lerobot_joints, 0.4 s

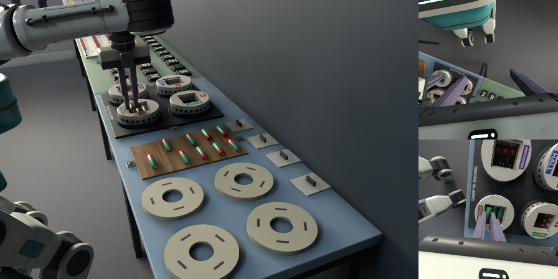R joints 106 57 -110 123 -86 80 5, 378 -236 52, 0 0 -100, 85 -52 0, 13. L joints 125 30 -86 109 -53 100 -97, 328 89 284, 0 0 -100, 0 100 0, 128. Torso joints 302. Base. Camera -248 -979 483, 69 52 -51, 59 -81 -2
{"right_j1.pos": 105.6, "right_j2.pos": 57.2, "right_j3.pos": -109.6, "right_j4.pos": 122.6, "right_j5.pos": -86.2, "right_j6.pos": 80.2, "right_j7.pos": 5.0, "right_grip.pos": 10, "left_j1.pos": 125.4, "left_j2.pos": 30.1, "left_j3.pos": -85.9, "left_j4.pos": 108.7, "left_j5.pos": -53.4, "left_j6.pos": 99.6, "left_j7.pos": -96.9, "left_grip.pos": 100, "t1.pos": 302.0, "forward.pos": 0.0, "left.pos": 0.0, "turn_left.pos": 0.0}

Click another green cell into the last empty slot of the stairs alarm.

{"right_j1.pos": 105.2, "right_j2.pos": 57.2, "right_j3.pos": -109.7, "right_j4.pos": 122.5, "right_j5.pos": -86.6, "right_j6.pos": 80.0, "right_j7.pos": 5.0, "right_grip.pos": 22, "left_j1.pos": 125.4, "left_j2.pos": 30.0, "left_j3.pos": -85.9, "left_j4.pos": 108.7, "left_j5.pos": -53.4, "left_j6.pos": 99.6, "left_j7.pos": -96.9, "left_grip.pos": 100, "t1.pos": 302.2, "forward.pos": -0.1, "left.pos": -0.1, "turn_left.pos": 0.0}
